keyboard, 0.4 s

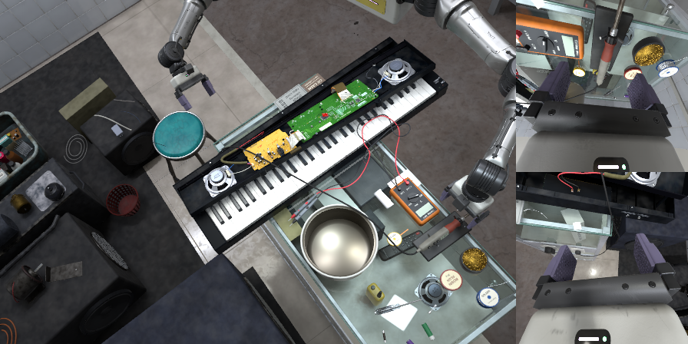R -420 1333 883, 45 56 -69, -68 -29 -68, 94. L 356 1331 441, -17 98 -13, 56 -1 -83, 94. Base. Camera 1476, -15 90 40, 99 16 0

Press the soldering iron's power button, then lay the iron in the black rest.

L> d11 r37 w28
